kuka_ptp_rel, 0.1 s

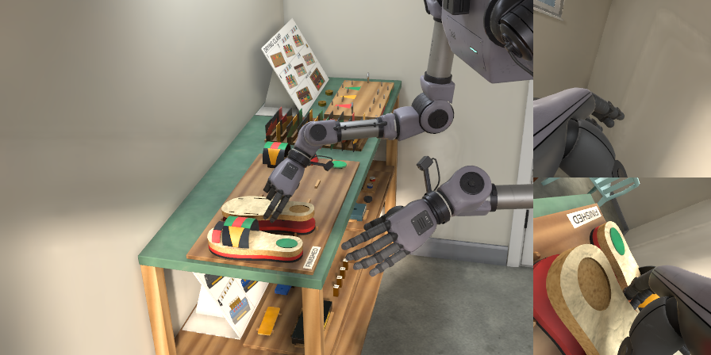R joints -1 1 92 30 -52 -86, 491 -222 63, 46 -20 -87, 41 91 0, 81, tips 15 -3 125, 24 91 125, 5 95 125, -12 43 56, -28 40 51. L joints -36 16 127 -34 -29 113, 390 323 296, 76 -38 -53, -52 -84 -14, 96, tips 15 12 123, 26 -105 124, 5 -106 125, -16 -106 122, -40 -102 103. Torso joints 679. Base. Camera 658 1403 1010, -8 -88 -46, -99 12 -6

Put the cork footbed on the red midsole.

R: PTP_REL {A1 -0.14, A2 -0.23, A3 -0.18, A4 -0.30, A5 0.62, A6 -0.45}
R: GRIP(65.9)
